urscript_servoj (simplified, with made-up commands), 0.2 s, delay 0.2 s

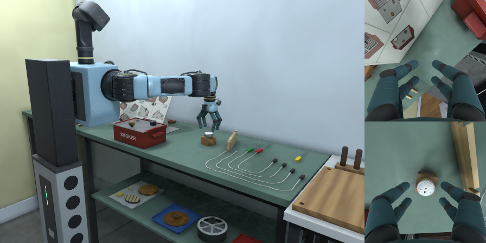R joints 91 38 -97 72 -88 83 -56, 574 -237 93, 1 0 -100, -1 -100 0, 59, tips 19 -37 131, 19 37 131, -19 37 131, -19 -37 131. L joints 100 83 -95 120 -87 93 -102, 393 349 152, 0 0 -100, -75 -67 0, 25, tips 19 21 131, 19 -21 131, -19 -21 131, -19 21 131. Torso joints 709. Base. Camera -567 -1089 502, 71 65 -26, 67 -74 1
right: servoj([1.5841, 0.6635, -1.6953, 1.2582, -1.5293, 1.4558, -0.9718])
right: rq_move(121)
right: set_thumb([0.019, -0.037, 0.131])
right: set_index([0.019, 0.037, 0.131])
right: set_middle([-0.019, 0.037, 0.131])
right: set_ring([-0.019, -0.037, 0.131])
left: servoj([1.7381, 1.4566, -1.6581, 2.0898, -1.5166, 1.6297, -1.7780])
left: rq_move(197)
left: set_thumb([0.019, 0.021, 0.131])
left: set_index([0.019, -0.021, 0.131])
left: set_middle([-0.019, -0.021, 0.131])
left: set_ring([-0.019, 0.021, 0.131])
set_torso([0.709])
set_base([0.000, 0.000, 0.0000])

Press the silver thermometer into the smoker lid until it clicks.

right: servoj([1.5381, 0.6614, -1.7091, 1.2517, -1.5501, 1.4051, -0.9732])
right: rq_move(158)
right: set_thumb([0.019, -0.029, 0.131])
right: set_index([0.019, 0.029, 0.131])
right: set_middle([-0.019, 0.029, 0.131])
right: set_ring([-0.019, -0.029, 0.131])
left: rq_move(196)
left: set_middle([-0.019, -0.021, 0.130])
set_base([0.000, 0.000, -0.0001])
